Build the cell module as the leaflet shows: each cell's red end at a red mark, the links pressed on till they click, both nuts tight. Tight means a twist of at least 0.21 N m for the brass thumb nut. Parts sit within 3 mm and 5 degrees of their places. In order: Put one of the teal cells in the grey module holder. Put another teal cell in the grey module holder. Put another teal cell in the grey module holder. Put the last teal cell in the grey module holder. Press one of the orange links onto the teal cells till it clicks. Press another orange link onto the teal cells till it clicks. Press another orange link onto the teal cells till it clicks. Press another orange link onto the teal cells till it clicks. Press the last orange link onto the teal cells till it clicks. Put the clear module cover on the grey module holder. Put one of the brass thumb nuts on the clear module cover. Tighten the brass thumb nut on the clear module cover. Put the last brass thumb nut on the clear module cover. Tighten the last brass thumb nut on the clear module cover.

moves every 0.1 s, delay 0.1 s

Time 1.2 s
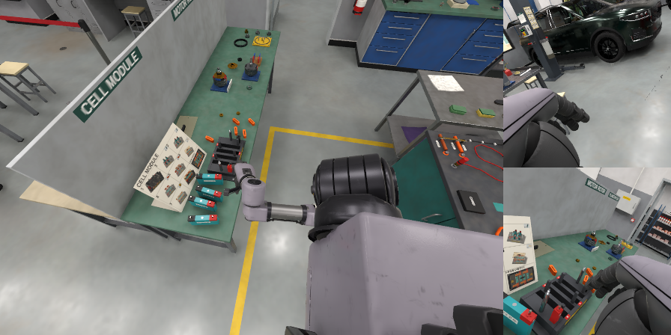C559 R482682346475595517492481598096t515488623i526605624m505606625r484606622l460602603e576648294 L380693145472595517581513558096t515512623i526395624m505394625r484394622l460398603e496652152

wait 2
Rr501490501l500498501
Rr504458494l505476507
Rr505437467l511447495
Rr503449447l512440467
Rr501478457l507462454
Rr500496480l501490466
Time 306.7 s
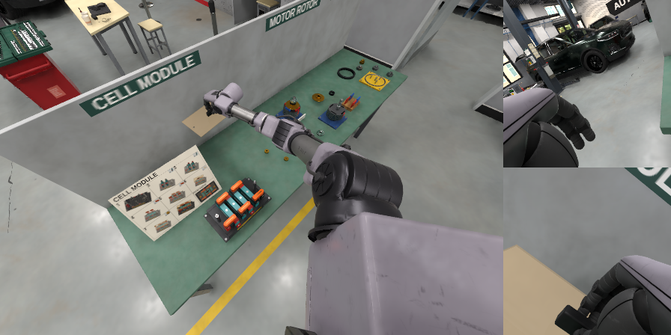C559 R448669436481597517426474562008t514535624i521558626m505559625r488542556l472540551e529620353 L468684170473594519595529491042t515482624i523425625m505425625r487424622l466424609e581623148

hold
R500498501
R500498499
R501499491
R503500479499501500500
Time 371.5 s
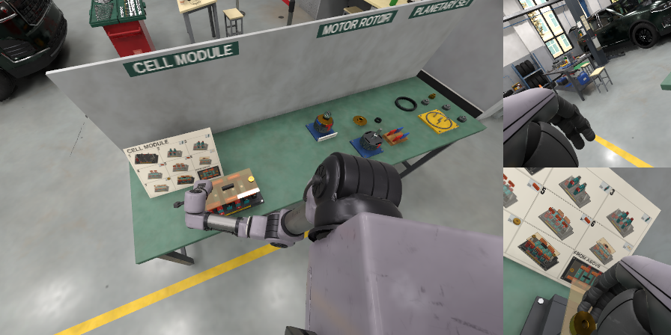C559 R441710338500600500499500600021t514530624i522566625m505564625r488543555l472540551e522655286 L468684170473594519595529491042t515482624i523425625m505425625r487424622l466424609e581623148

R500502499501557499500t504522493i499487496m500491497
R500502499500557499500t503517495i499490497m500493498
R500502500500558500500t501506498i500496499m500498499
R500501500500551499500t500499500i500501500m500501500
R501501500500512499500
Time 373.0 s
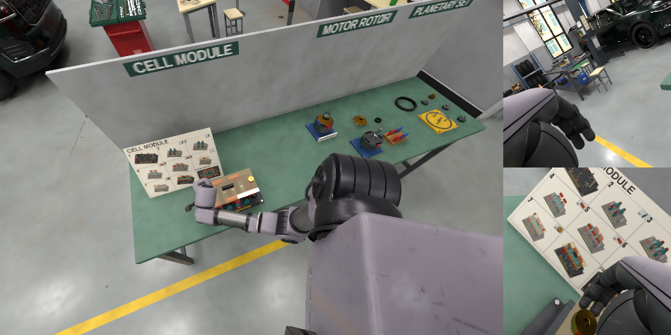C559 R442711338501600500440501580040t515519624i523575626m505574625r489541564l473538558e530656289 L468684169474594519595529491042t515482624i523425625m505425625r487424622l466424609e581623148

R500499501500443501500l500500501
R500499501499443501500
R499498501499444501500
R499498501499443501500
R499498500499443500500t500501501i500497500m500498500
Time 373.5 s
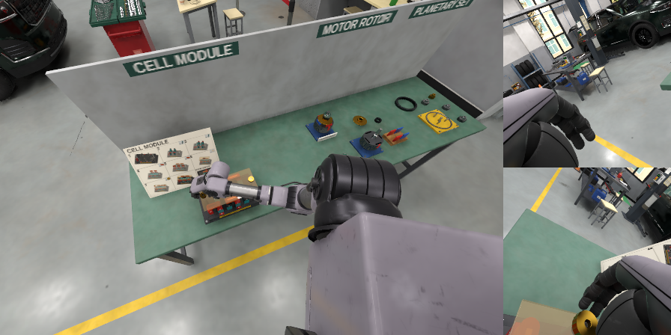C559 R442711338501600502401501490040t515519624i523574626m505574626r489541566l473538559e540653310 L468684170473594519595529491042t515482624i523425625m505425625r487424622l466424609e581623148

R500498500498442500500t500504501i499494500m500494500
R499498500498446500500t500508501i499494500
R499498501498466500500t500505500i499493500m500494500
R499498499498487500500t500506500i499494500m500494500
Rt500504499i500498499m500498499
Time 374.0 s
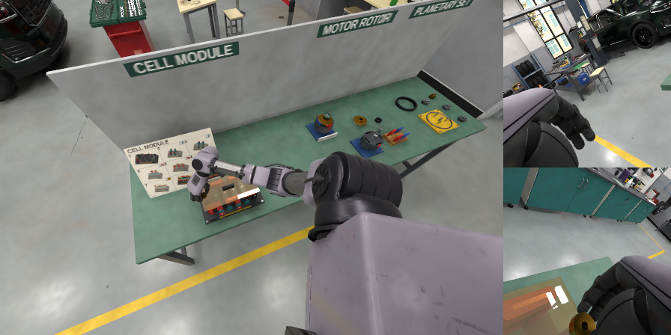C559 R441710338500600501440500420026t515525625i522566626m505567626r489541566l473538559e524645323 L468684170473594519595529491042t515482624i523425625m505425625r487424622l466424609e581623148

R500500500t501513497i500495498m500496498r500500498l500500499
R500500501500504500500t502517495i500493498m500494497r500500497l500500497
R500500500501523500500i499493498
R500500500501543500500t502517495i499492498m500493497r500500497
R500500500500554500500t501516495r500500497l500500498
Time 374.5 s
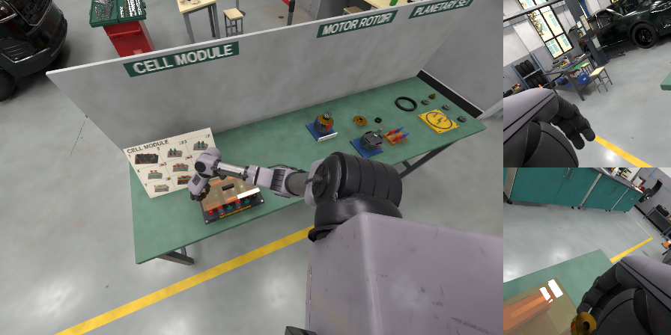C559 R442710338501600501424501435021t515528624i522564625m505565625r489541563l473538557e527646323 L468684170473594519595529491042t515482624i523425625m505425625r487424622l466424609e581623148

R500500500500557501500t501517495i499491497m500492497l500500498
R500500500501558501500t502519494i499490497m500491497r500500497l500500498
R500500500501557501500t502520493i499489496m500490496l500501498
R500500501501557500500r500501497l500501498
R501500501501556500500t502519494i499490497l500501498
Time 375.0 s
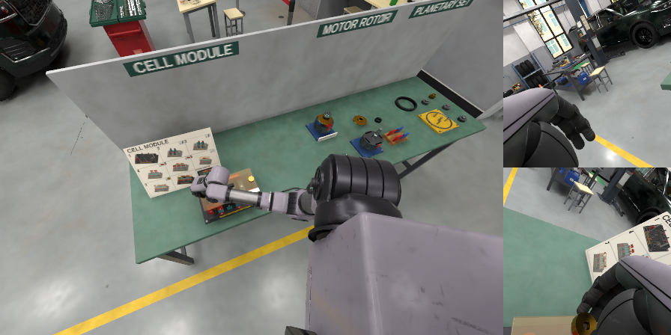C559 R441710338500600499405500532021t515529624i522564625m505565625r488541559l473538554e540654305 L468684169473594519595529491042t515482624i523425625m505425625r487424622l466424609e581623148

R501500500502557500500
R501500500502557499500t502520494i499489497m500489496r500501498l500501498
R501501500501558499500
R501501500501558499500
R502501500501557499500t501518494m500490496r500501500l500501500
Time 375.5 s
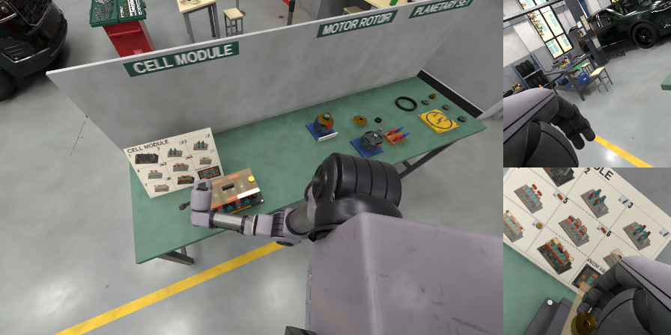C559 R441710338499600500479500598021t515529624i522564625m505565625r488542556l472540551e526656287 L468684170473594519595529491042t515482624i523425625m505425625r487424622l466424609e581623148

R502501500500556499500
R502501500500556499500t501517495i499490497m500491497
R502500499499556498500t501513497i499493498m500494498
R502500499499557499500t500505499i500498499m500498499
R502500498500549499500t499500500i500501500m500501500
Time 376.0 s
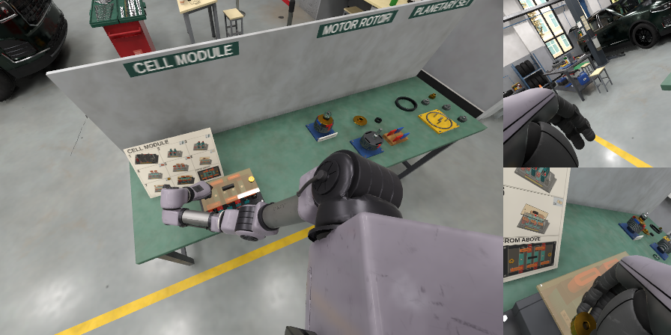C559 R441710339499600500574500567022t516528624i522564625m505565625r488543556l472541551e499647289 L468684170473594519595529491042t515482624i523425625m505425625r487424622l466424609e581623148

R501500498500510499500t500500499
R501501499499468499500i500501500m500501500
R502502498499447500500t500499500m500501500
R501500499500443500500t499498500i500503500m500503500
R500499501501443501500t500494500i501507500m500507500r500498503l500499502
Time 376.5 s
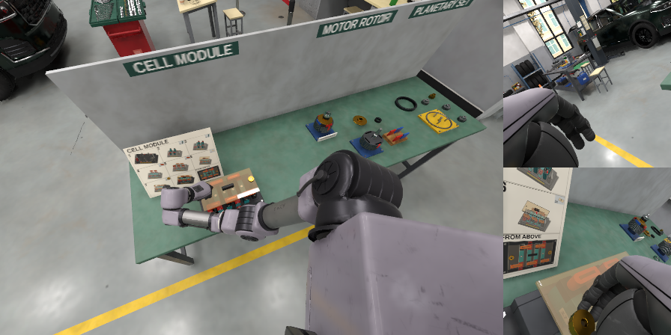C559 R442711338501600499557500582026t515526624i522568625m505567625r488543556l472541551e499647289 L468684169473594519595529491042t515482624i523425625m505425625r487424622l466424609e581623148

R499499501501442501500t500494500i501508500r500498506l501498505
R500499501501441501500r500497507l501498506
R500498501501441501500i500501500r500499506l500498505
R500498501501441501500r500499504l500499503
R499498501500441501500l500500502
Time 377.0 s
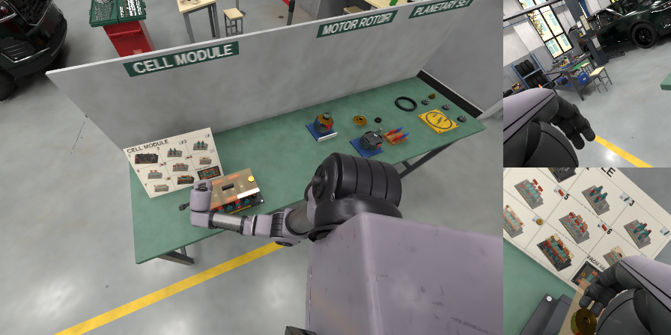C559 R442711338501600500459501591039t515520624i523575625m505574625r489540564l473538558e526656287 L468684169474594519595529491042t515482624i523425625m505425625r487424622l466424609e581623148

R499497501500442502500i500499500
R499497501500442502500r500500501l500500501
R499497501500442502500
R499497501500443501500
R499497501500442501500
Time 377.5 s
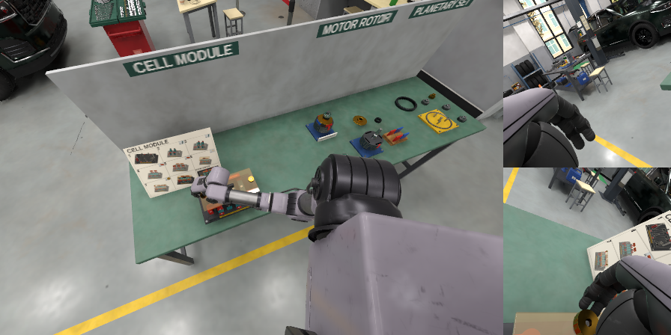C559 R442711338501600501401501511039t515520624i523574625m505574625r489540566l473538559e540654305 L468684170473594519595529491042t515482624i523425625m505425625r487424622l466424609e581623148

R499497501499441501500
R498497501499442501500
R498497501499442501500
R498498500499442501500
R498498500499442500500t500501500i500498500m500499500
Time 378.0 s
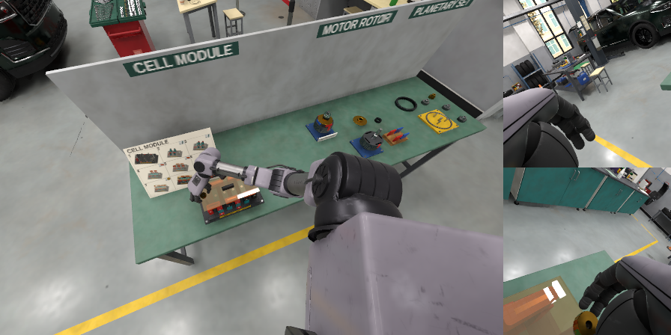C559 R442711338501600501440501420039t515520624i523574625m505574625r489540566l473538559e526646323 L468684170473594519595529491042t515482624i523425625m505425625r487424622l466424609e581623148

R498498500499442500500t500505500i499495500m500495500
R498498500500447500500t500508500i499492500m500492500
R499498500500465500500t500509500i500495500m500496500
R499498500500486499500t500500501i499495500m500496500
Rt500500499i500499500m500500501
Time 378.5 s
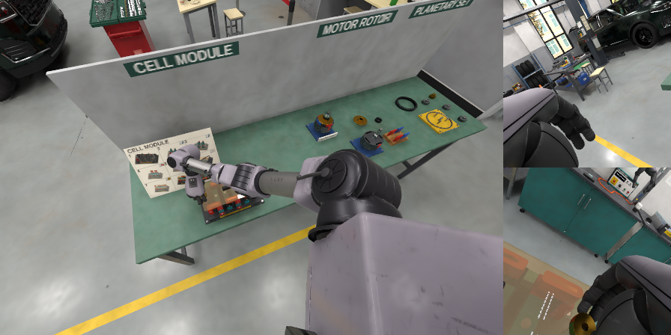C559 R442711338500600500518500402027t515526625i522567625m505567625r489540566l473538559e496636319 L468684170473594519595529491042t515482624i523425625m505425625r487424622l466424609e581623148

Rt501508498i500496499m500497499r500500499l500500499
Rt502520494i499491497m500492497r500500497l500500498
Rt503530489i499486495m500487494l500500497
R500500500501512500500i499486495r500500497
R500500500501534500500t503529489i499485495m500488495r500500497l500500498
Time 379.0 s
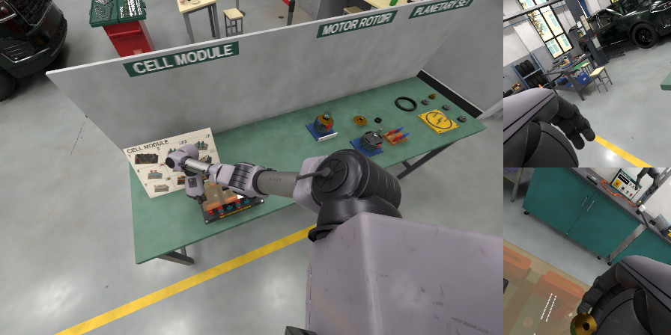C559 R441711338500600500517500401021t515528624i522564625m505563624r489540563l473538557e494635319 L468684170473594519595529491042t515482624i523425625m505425625r487424622l466424609e581623148

R500500500500550501500t503525492i499486496m500491497l500500498
R500500500500557501500t504526490i499485495m500490496r500500497l500500498
R500500500500558501500t505526491i499486495r500501497l500500498
R501500499500558502500t504523493i499487496m500491497l500501498
R501500499500558502500t504521493i499488496m500492497r500501498l500501498
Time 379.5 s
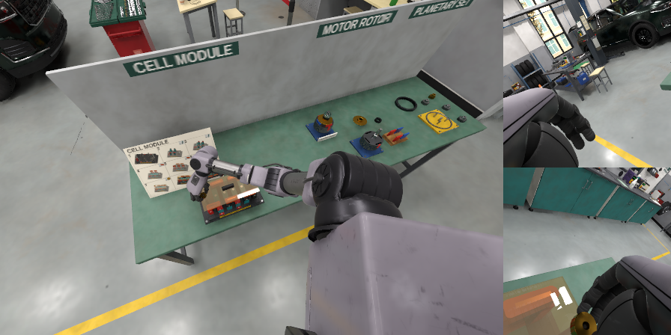C559 R441711338502600501432502427021t514528624i522564625m505563624r489540559l473538554e522645323 L468684170473594519595529491042t515482624i523425625m505425625r487424622l466424609e581623148

R501500500500557502500t504519494i499489497m500493498r500501498l500501498
R500501500500556501500t504518495
R501501499501557501500t504517495i499489497m500493498r500501499l500501499
R501501499501557501500m500494498r500502499
R501501499501557500500t503516496i499490497l500501499
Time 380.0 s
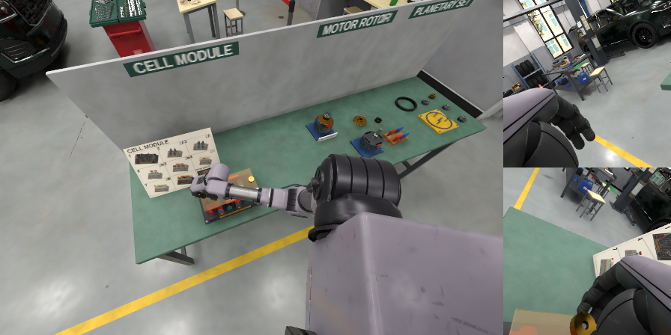C559 R441710338500600499403501522021t515529624i522565625m505564625r488542556l472539551e540653308 L468684170473594519595529491042t515482624i523425625m505425625r487424622l466424609e581623148

R501501499501556500500i499489497
R501501499502557499500t503517495m500493497
R501501499502558499500
R500501499501557499500
R500501499501558499500t502516495
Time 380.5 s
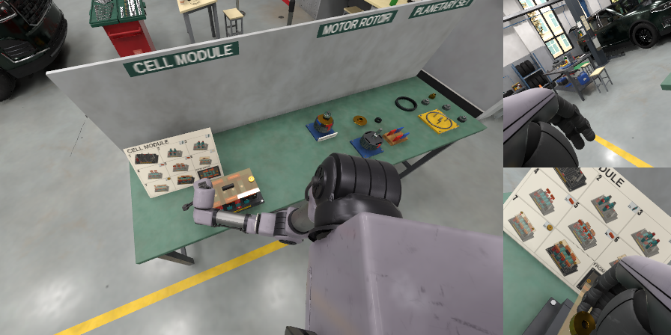C559 R441710338500600500468500595021t516529624i522566625m505564624r488543556l472540551e529656288 L468684170473594519595529491042t515482624i523425625m505425625r487424622l466424609e581623148

R500501499501558499500
R500501499501558499500
R501501499500558499500
R501501499500558499500t501509498i499494498m500497499
R501501499500557499500t501500500i500500501m500500501
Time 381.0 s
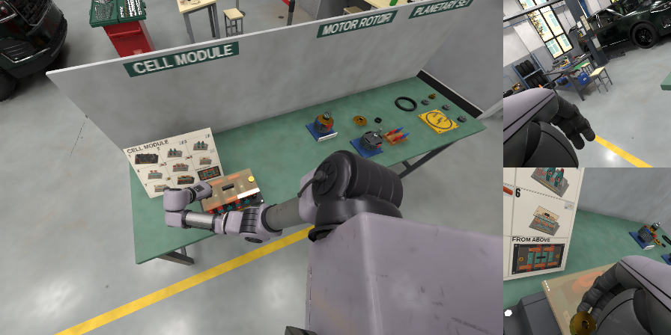C559 R441711338499600500566500575021t515529624i522565625m505564624r488543556l472540551e502649288 L468684170473594519595529491042t515482624i523425625m505425625r487424622l466424609e581623148

R501500499500533499500t500499500i500501500m500501500
R501500500499490499500i500501500
R501501500499456499500t500499500m500500499
R501501499500444499500i500501500m500501500
R500500500501443500500t500495500i500505500m500506500
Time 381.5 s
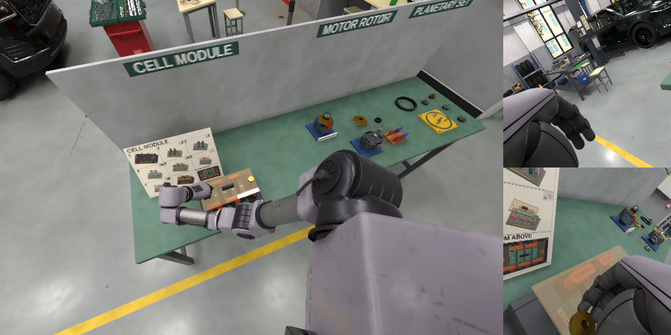C559 R441711338500600500565500576026t515526624i522568626m505565624r488543556l472540551e497646290 L468684169473594519595529491042t515482624i523425625m505425625r487424622l466424609e581623148

R500499500501443500500t500492500i501508499m500510500r500498504l500499504
R500499500500443500500t500494500i501506499m500507500r500497506
R500500501500442501500i500502500m500503501r500498507l500499504
R500500501500443501500r500499506l500499505
R501499500500442501500
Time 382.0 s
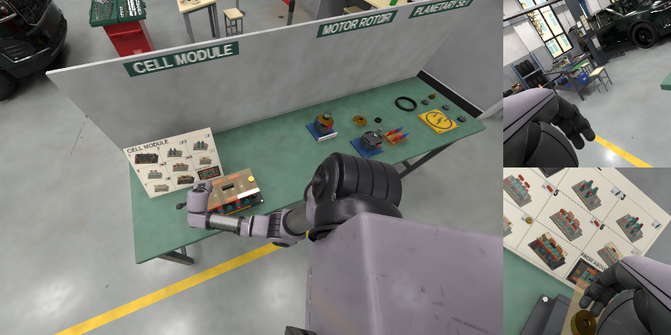C559 R441711338501600500469500595040t515519624i523575625m505574625r489541562l473539555e523655286 L468684170473594519595529491042t515482624i523425625m505425625r487424622l466424609e581623148

R500499501500442501500r500499503l500499503
R500499501500443501500
R499499501499443501500r500500501l500500501
R499498501499443501500
R499498501499442501500
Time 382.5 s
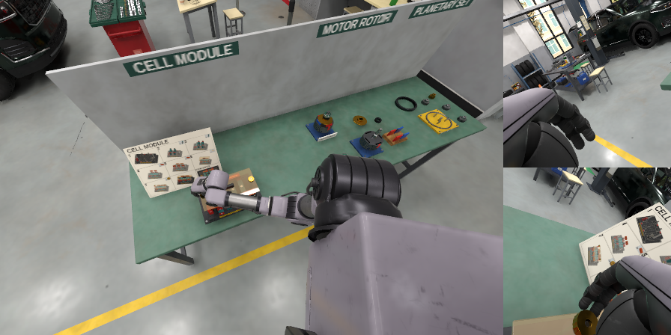C559 R442711338501600501402501520040t515519624i523574626m505574625r489540566l473538559e539655302 L468684169473594519595529491042t515482624i523425625m505425625r487424622l466424609e581623148

R499498500499443500500
R499498501498443500500
R499498501498443500500
R499498501498442500500
R499498500498442500500
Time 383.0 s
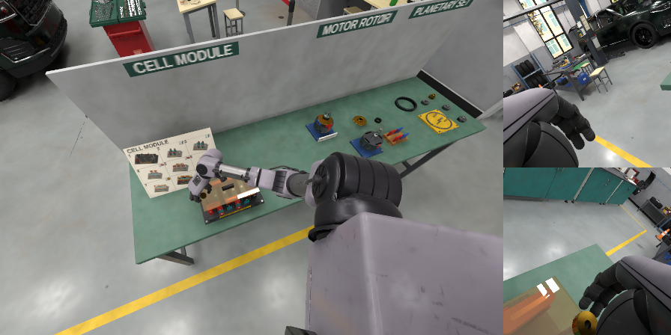C559 R442711338500600502433502426040t515519624i523574626m505574625r489540566l473538559e529647322 L468684170473594519595529491042t515482624i523425625m505425625r487424622l466424609e581623148

R499499500499443499500t500503500i500496500m500496500
R499499500500443499500t500507500i499492500m500493500
R499498498499454499500t500510500i499494500m500495500
R499498498499476499500t500504500i499494500m500495500
Rt500499500i500498500m500498500
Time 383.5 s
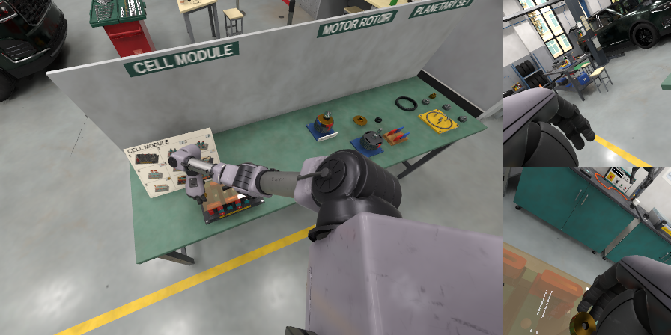C559 R441711338499600500517500401027t515525625i522567626m505568625r489540566l473538559e497637320 L468684170473594519595529491042t515482624i523425625m505425625r487424622l466424609e581623148

R501499499500499499500t500507498i500496499m500496499r500500499l500500499
Rt501516496i499493498m500493497r500500497l500500497
R500500500t501519495i499492498m500493497
Rt502521494i499491497m500493497r500500497
Rt502523492i499490496m500492496r500500497l500500498
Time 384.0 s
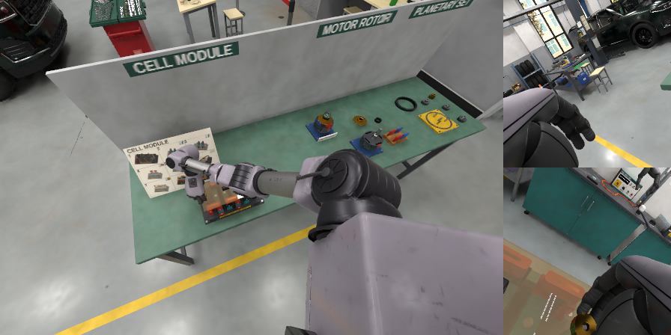C559 R442711338500600500519500402022t515527624i522564625m505564624r489540563l473538557e494635319 L468684170473594519595529491042t515482624i523425625m505425625r487424622l466424609e581623148

R499500500500512500500t503526491i499488496m500490496l500500498
R499500500500534500500t503527490r500500497l500500498
R500500500500551500500i499488496m500489496l500501498
R500500499500556501500t502525491m500490496r500501497l500501498
R500500499500557501500t502522492i499489496l500501498
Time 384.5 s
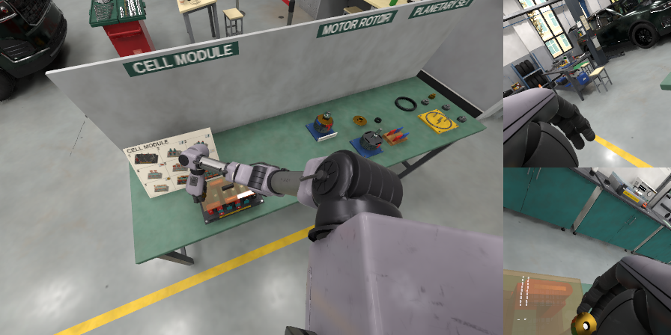C559 R442711338501600501467501406020t515528624i522564625m505564624r489540559l473539554e509641322 L468684170474594519595529491042t515482624i523425625m505425625r487424622l466424609e581623148

R500500500500557501500t502521493i499490497m500491496r500501498l500501498
R500500500500558501500t503519494i499491497r500501498
R500500500501557502500t503518495m500492497l500501499
R500500500501557502500t503517495i499492498r500501499l500501499
R500500500501558501500t502517495
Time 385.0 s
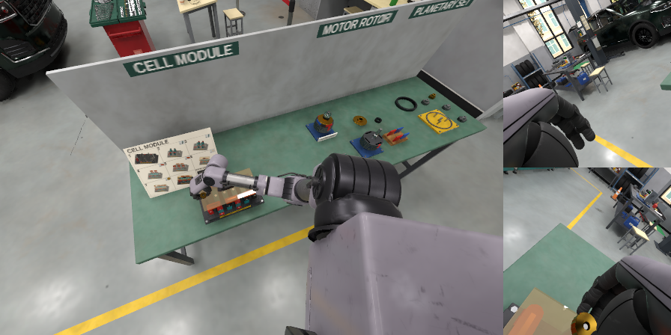C559 R441711338501600500402501480021t515528624i522564625m505565624r488542556l472540551e537650317 L468684170473594519595529491042t515482624i523425625m505425625r487424622l466424609e581623148

R501501501501558500500r500501500
R501501500501558500500i499490497
R501501500502557500500t502518494m500491496
R501501500502556499500
R501501500501558499500t502519494i499489496m500490496
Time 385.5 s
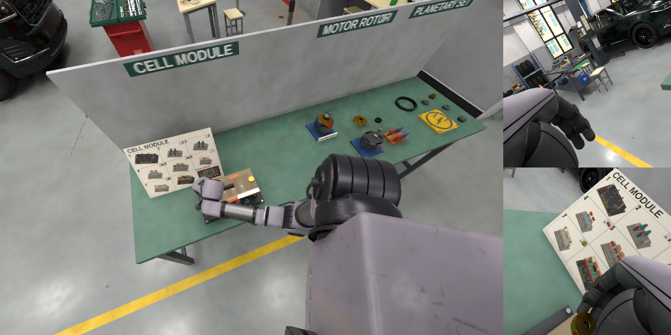C559 R441711338500600499433500574021t515529624i522564625m505565624r488543556l472540551e536656294 L468684170473594519595529491042t515482624i523425625m505425625r487424622l466424609e581623148

R501501500501558499500t502520493i499488496m500489496
R502501500501558499500t502521493
R502501500501558499500i499488496
R502501499501558498500m500489496
R502501499500558498500
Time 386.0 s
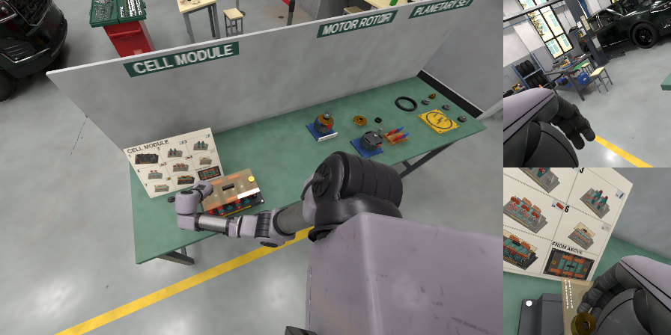C559 R441711338498600500530500595021t516529624i522564625m505565624r488543556l472540551e514653286 L468684170473594519595529491042t515482624i523425625m505425625r487424622l466424609e581623148

R502501499500556499500t501511497i500494498m500494498
R502501499499556499500t499500500i500500501m500499500
R502500498499532499500t500499500i500501500m500501500
R501500498500488499500
R502502498500455499500t500500499i500501500m500501500
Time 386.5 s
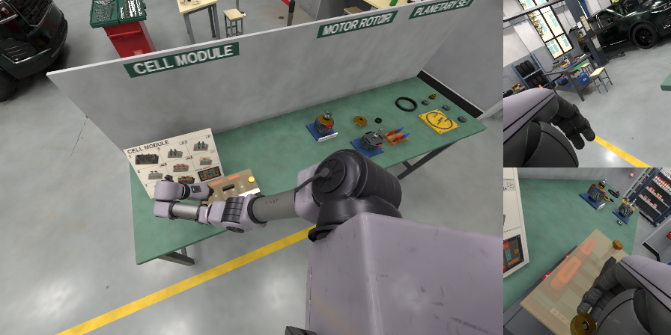C559 R441711339500600501589500546024t516527624i522566625m505566625r488543556l472540551e489640294 L468684170473594519595529491042t515482624i523425625m505425625r487424622l466424609e581623148

R501501499500443500500t499500500i500501500
R500499501500441500500t499496500i500504500m500505500
R499499501501442500500t500493500i501507499m500507500r500498504l500499504
R499499500501442501500t500494500i501507499r500497506
R500498501500441501500i500505500r500497507l500499504
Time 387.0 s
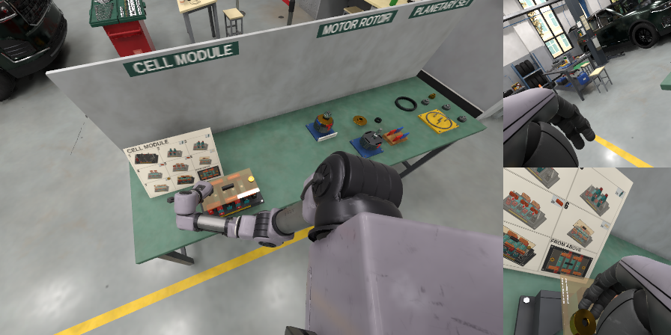C559 R442711338501600500510500600035t515522624i523572625m505572625r488542558l472540553e513653286 L468684169473594519595529491042t515482624i523425625m505425625r487424622l466424609e581623148

R500498501500441501500t500499501r500499506l500499504
R499498501501441501500i500500501m500501501l500499504
R500498501501442502500l500499503
R500499501500442502500r500500501l500499502
R500499501500442501500i500499500
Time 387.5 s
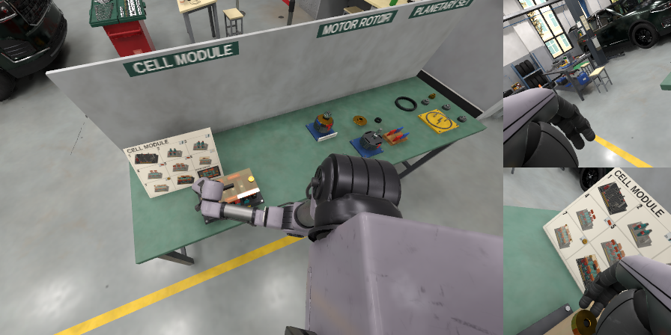C559 R442711338501600500419501558040t515520625i523575625m505574625r489540565l473538559e535656293 L468684169473594519595529491042t515482624i523425625m505425625r487424622l466424609e581623148

R499498500500443501500m500501500
R500499500499442501500
R500499501499443501500m500502500
R499498502499441501500t499499500
R499498501499441501500m500500501
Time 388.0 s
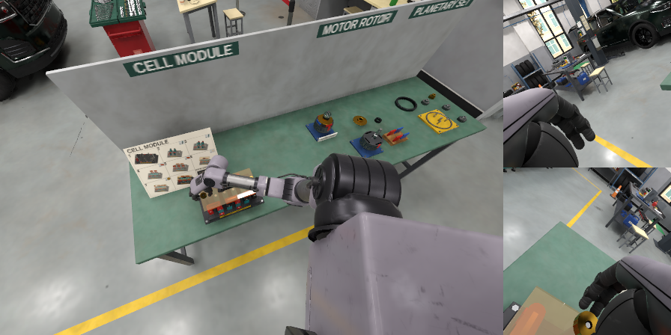C559 R442711338502600501408502460039t516520625i523574625m505574625r489540566l473538559e537650316 L468684170473594519595529491042t515482624i523425625m505425625r487424622l466424609e581623148

R499498501499443501500t498499500m500499500
R499498501500442501500t499500500
R499499501500442500500t500504500i500499500m500497500
R498499501500442500500t501508500m500494500
R498499499500455500500t500505500m500491500
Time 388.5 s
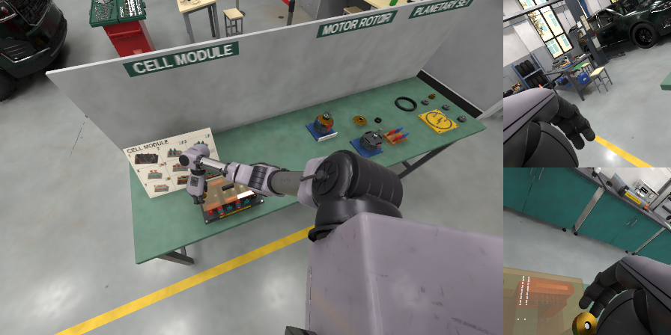C559 R442711338500600501488501401037t515521625i523575625m505572625r489540566l473538559e509641322 L468684170473594519595529491042t515482624i523425625m505425625r487424622l466424609e581623148

R500498499500477499500t500505500m500495500
Rt500500499m500495500
R500500501t501512497i499494499m500497498r500500499l500500499
R499500500500499500500t502523493i499488498m500492496r500500497l500500497
Rt503527491i499486497m500490495
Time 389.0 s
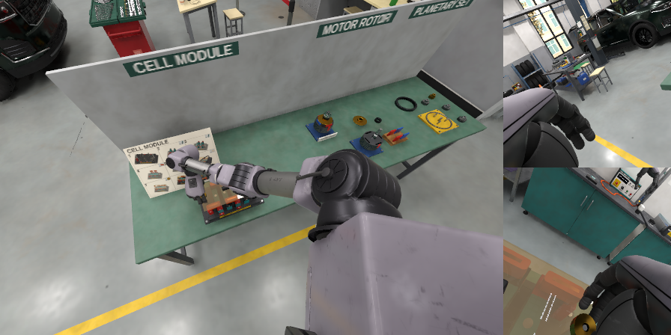C559 R442711338500600500518500402027t515526624i523572625m505565625r489540565l473538559e494635319 L468684170473594519595529491042t515482624i523425625m505425625r487424622l466424609e581623148

Rt503527490i499490497m500488495r500500497
R500501499501512500500t503527490r500500497l500500498
R500501499501534500500l500500498
R501500499500551501500i499492498m500488495r500500497l500500498
R501500498500557501500r500501497l500501498
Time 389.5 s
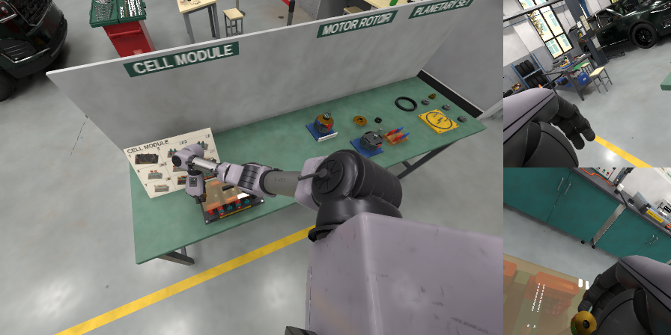C559 R441711339501600501487501401021t515530624i522566624m505564624r489540561l473538555e501638321 L468684170473594519595529491042t515482624i523425625m505425625r487424622l466424609e581623148

R500500498500557501500l500501498
R500500498500558502500
R500500498500558502500r500501498l500501498
R500500499500557502500
R500500499500558502500
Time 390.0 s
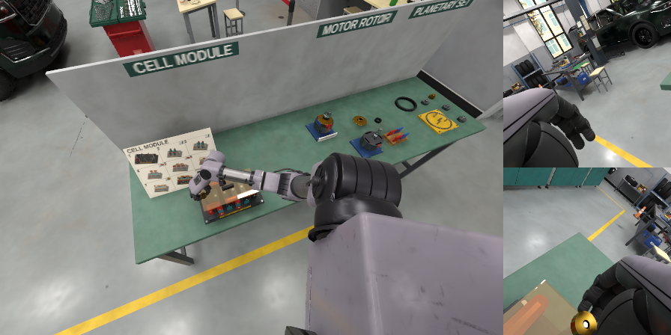C559 R442711339502600500408502460021t514530623i522567624m505565624r488541557l472539552e533648320 L468684170473594519595529491042t515482624i523425625m505425625r487424622l466424609e581623148

R500500499501557501500t504524491r500502499l500501499
R500500499501557501500
R499500499502557501500
R499500499502557500500
R499500499501558500500
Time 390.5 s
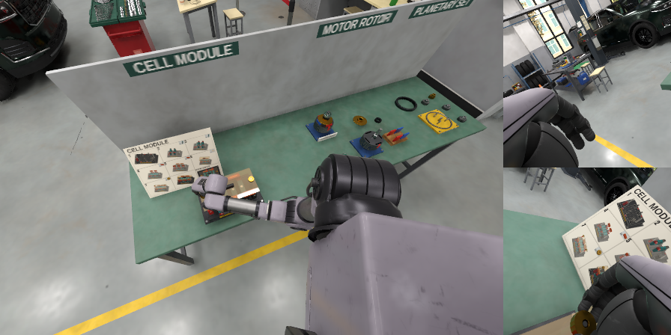C559 R442711338500600499419501559021t515530623i522567624m505565624r488543556l472540551e538655298 L468684170473594519595529491042t515482624i523425625m505425625r487424622l466424609e581623148

R500500500501557500500
R500500500502557500500
R500500500502557499500
R500500500501558499500
R500500501500558499500
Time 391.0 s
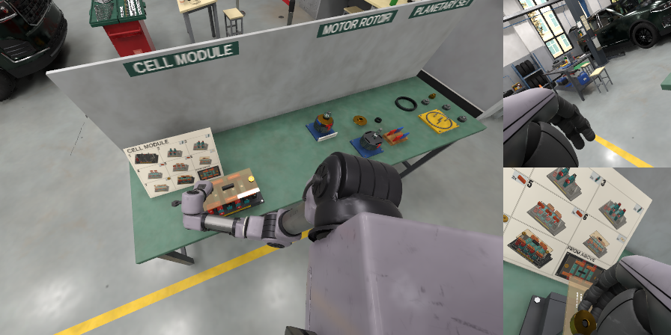C559 R441711338499600500510500600020t515530623i522567624m505564624r488543556l472540551e519655285 L468684169473594519595529491042t515482624i523425625m505425625r487424622l466424609e581623148

R500500501500557499500
R501500501500557499500t501512497i500495499m500494498
R501500501500557499500t501500500i500499500m500500501
R501500500500533499500t500499500i500501500m500501500
R501500500500488499500
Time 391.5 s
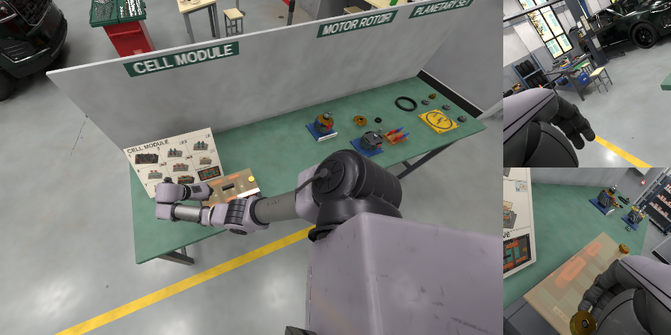C559 R441711338499600500589500545023t515529624i522567624m505565625r488543556l472540551e491642293 L468684170473594519595529491042t515482624i523425625m505425625r487424622l466424609e581623148

R502501500500456499500t500500499i500501500m500501499
R501501500500445500500i500501500
R500500500500442500500t500496500i500505500m500506500
R501500500501441500500t500492501i501508501m500508501r500498504l500499504
R501499501501443501500t500492501i501506501m500506501r500497506l501497505
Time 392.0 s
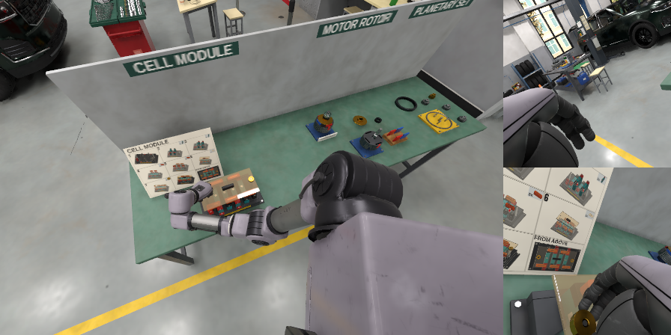C559 R441711338501600500530500595030t515525623i523572624m505569624r488543556l472540551e507651287 L468684169473594519595529491042t515482624i523425625m505425625r487424622l466424609e581623148

R500499501500442501500t500495501r500498507l501498506
R500499501500443501500t500499500r500499506l500499505
R500500500500441501500i500499500
R501500500500442501500r500499503l500500502
R500499500500443501500
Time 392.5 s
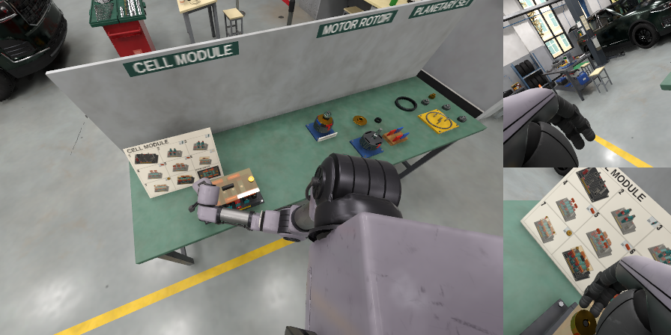C559 R442711338501600500432501573040t515520624i523576625m505574625r489540565l473538559e532656290 L468684170473594519595529491042t515482624i523425625m505425625r487424622l466424609e581623148

R499499500500443501500r500500501
R499499501499443501500m500501500
R500499501499442501500i500499500
R500499500499443500500
R499499500498443500500
